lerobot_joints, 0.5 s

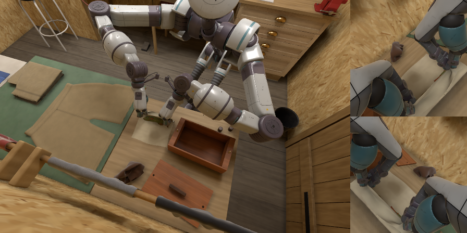R joints 135 49 -101 123 -115 57 -129, 680 -56 859, 0 1 -100, 84 54 0, 0, tips 20 50 154, 31 59 154, 5 61 154. L joints 109 44 -72 133 48 -100 82, 636 77 858, 0 0 -100, -100 -6 0, 0, tips 21 -48 154, 31 -64 155, 6 -61 154. Torso joints 277. Camera 974 356 1690, -40 -27 -88, -59 81 2
{"right_j1.pos": 134.9, "right_j2.pos": 49.1, "right_j3.pos": -100.6, "right_j4.pos": 123.3, "right_j5.pos": -115.1, "right_j6.pos": 56.7, "right_j7.pos": -129.4, "right_grip.pos": 0, "right_thumb_x.pos": 20.0, "right_thumb_y.pos": 50.1, "right_thumb_z.pos": 153.6, "right_index_x.pos": 30.6, "right_index_y.pos": 59.4, "right_index_z.pos": 153.9, "right_middle_x.pos": 5.3, "right_middle_y.pos": 60.9, "right_middle_z.pos": 154.4, "left_j1.pos": 109.3, "left_j2.pos": 44.0, "left_j3.pos": -72.0, "left_j4.pos": 132.5, "left_j5.pos": 47.6, "left_j6.pos": -99.8, "left_j7.pos": 81.9, "left_grip.pos": 0, "left_thumb_x.pos": 21.3, "left_thumb_y.pos": -48.3, "left_thumb_z.pos": 153.7, "left_index_x.pos": 31.4, "left_index_y.pos": -63.9, "left_index_z.pos": 155.4, "left_middle_x.pos": 6.2, "left_middle_y.pos": -60.9, "left_middle_z.pos": 154.1, "t1.pos": 277.1}

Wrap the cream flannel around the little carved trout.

{"right_j1.pos": 134.1, "right_j2.pos": 48.5, "right_j3.pos": -100.7, "right_j4.pos": 122.3, "right_j5.pos": -115.8, "right_j6.pos": 56.1, "right_j7.pos": -129.5, "right_grip.pos": 0, "right_thumb_x.pos": 25.2, "right_thumb_y.pos": 81.4, "right_thumb_z.pos": 140.3, "right_index_x.pos": 28.6, "right_index_y.pos": 41.3, "right_index_z.pos": 145.7, "right_middle_x.pos": 6.6, "right_middle_y.pos": 51.5, "right_middle_z.pos": 149.4, "left_j1.pos": 108.7, "left_j2.pos": 44.3, "left_j3.pos": -72.3, "left_j4.pos": 131.8, "left_j5.pos": 46.6, "left_j6.pos": -98.7, "left_j7.pos": 81.2, "left_grip.pos": 0, "left_thumb_x.pos": 25.2, "left_thumb_y.pos": -80.1, "left_thumb_z.pos": 139.7, "left_index_x.pos": 28.3, "left_index_y.pos": -41.0, "left_index_z.pos": 145.3, "left_middle_x.pos": 6.9, "left_middle_y.pos": -52.1, "left_middle_z.pos": 149.2, "t1.pos": 277.1}
